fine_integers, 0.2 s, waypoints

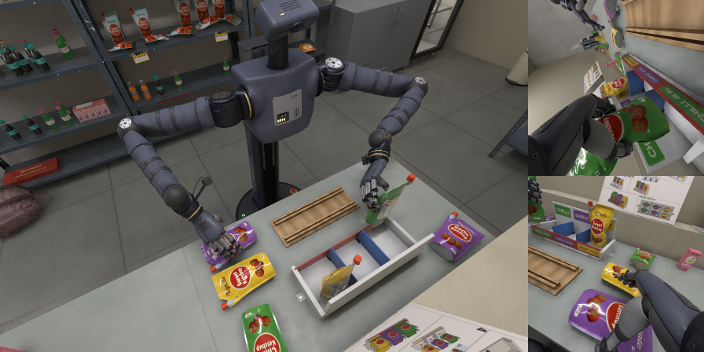R 367 -378 895, 3 45 -89, 100 7 7, 96, tips 15 -19 119, 21 114 120, 4 114 122, -12 114 118, -28 110 98. L 569 76 994, 92 -6 -37, 7 100 0, 55, tips 22 -12 125, 21 -83 126, 4 -81 126, -13 -86 121, -27 -98 106. Base. Camera 806 -442 1658, -60 28 -75, 47 88 -5
36697,-37843,89486,-18983,-20686,-5185,9600,1519,-1903,11916,2136,11354,11989,371,11375,12154,-1248,11412,11778,-2794,11011,9826,56856,7619,99419,727,19539,-432,5453,2160,-1245,12504,2137,-8294,12550,431,-8100,12566,-1262,-8627,12122,-2748,-9810,10560,0,0,0

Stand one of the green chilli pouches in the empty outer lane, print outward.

36670,-37842,89504,-18981,-20696,-5192,9600,1503,-1911,11913,2140,11346,11965,377,11378,12149,-1242,11415,11774,-2811,11093,9746,56794,7624,99529,728,19535,-432,3964,2039,-2074,12467,2135,-7722,12512,414,-7818,12589,-1258,-8579,12115,-2798,-9850,10556,1,0,1
